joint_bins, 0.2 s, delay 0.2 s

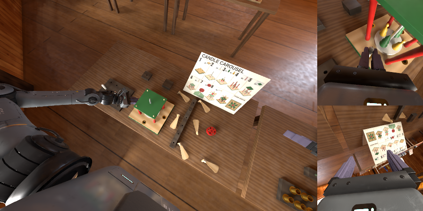R joints 65 87 -63 96 -51 20 96, 536 -464 301, 54 45 -71, -28 89 35, 94. L joints -8 83 -39 116 -6 3 -126, 396 310 78, 53 -55 -64, -72 -69 0, 13. Torso joints 425. Base. Head 30 69. Camera 208 28 772, 31 18 -93, 50 -87 0

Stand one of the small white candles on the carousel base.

128 128 128 128 128 128 128 255 128 126 128 127 127 128 127 23 128 128 128 128 128 128
